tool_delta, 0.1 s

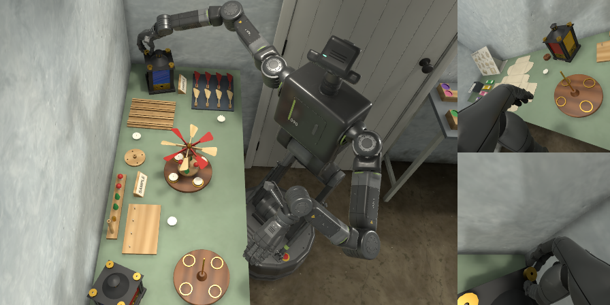R -255 1342 1508, 1 100 0, -83 0 55, 23, tips 14 28 123, 24 67 125, 6 66 124, -10 40 62, -21 40 56. L 225 1234 514, 0 100 0, 74 0 67, 96, tips 15 12 123, 21 -106 124, 4 -106 125, -13 -107 122, -28 -104 102. Base. Camera 1521, 8 81 57, 99 -10 0

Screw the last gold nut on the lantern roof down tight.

R500501500499501464502t500499501i500500500m500501500r500500501l500500501 L500500500 B500500500
